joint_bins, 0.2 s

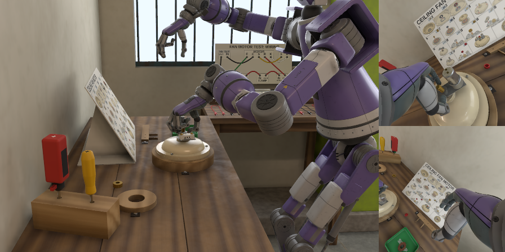R joints 124 64 -84 110 -100 72 -146, 524 -232 333, 0 0 -100, 97 26 1, 62, tips 15 8 124, 24 85 125, 6 85 125, -10 40 66. L joints 71 27 -66 111 17 -96 75, 501 50 99, 3 0 -100, -99 -16 -3, 17, tips 17 -24 107, 17 -69 108, 6 -43 70, -10 -40 62. Torso joints 456. Base. Camera 586 1306 509, -8 -95 -29, -100 8 1

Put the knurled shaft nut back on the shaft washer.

128 128 128 128 128 128 128 165 128 128 128 128 128 128 128 128 128 128 128 128 128 128 128 128 128 128 128 48 128 128 128 128 128 128 128 127 129 128 128 128 128 128 128 128
